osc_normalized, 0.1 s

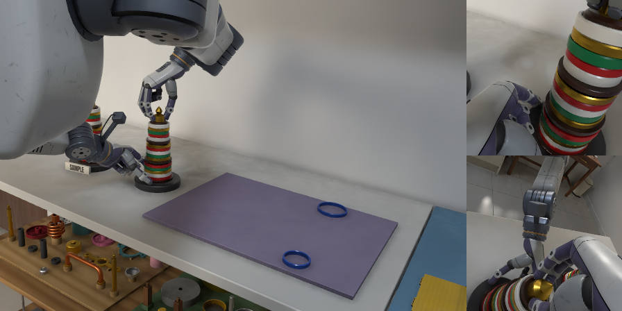R 639 -47 191, 0 0 -100, -52 85 0, 20, tips 15 28 124, 24 64 125, 6 63 125, -9 40 60, -21 40 54. L 629 -20 27, 21 -68 -70, -96 -27 -2, 52, tips 22 -1 125, 19 -94 126, 6 -44 73, -10 -40 65, -21 -40 59. Base. Camera -427 -375 468, 94 11 -32, 14 -99 7

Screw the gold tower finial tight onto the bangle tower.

[0.000, 0.000, 0.000, 0.002, 0.000, -0.226, 0.89, 0.000, 0.000, 0.000, 0.000, 0.000, 0.000, 0.000, 0.000, 0.000, 0.000, 0.000, 0.000, 0.000, 0.000, 0.000, 0.000, 0.000, 0.000, 0.000, 0.000, 0.000, -0.09, 0.000, 0.000, 0.000, 0.000, 0.000, 0.000, 0.000, 0.000, 0.000, 0.000, 0.000, 0.000, 0.000, 0.000, 0.000, 0.000, 0.000, 0.000]
